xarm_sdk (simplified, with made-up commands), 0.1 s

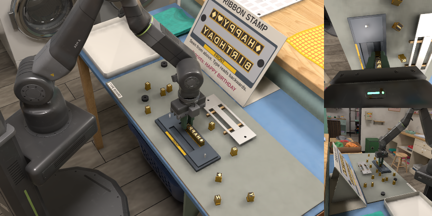R 316 -411 55, 0 0 -100, 92 -40 0, 15. Base. Camera -471 -849 1072, 57 39 -72, 56 -83 -1
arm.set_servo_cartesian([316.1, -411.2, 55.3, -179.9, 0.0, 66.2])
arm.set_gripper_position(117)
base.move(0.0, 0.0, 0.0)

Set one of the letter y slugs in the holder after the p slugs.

arm.set_servo_cartesian([315.9, -411.4, 52.6, -180.0, 0.0, 66.2])
arm.set_gripper_position(1)
base.move(0.0, 0.2, 0.0)
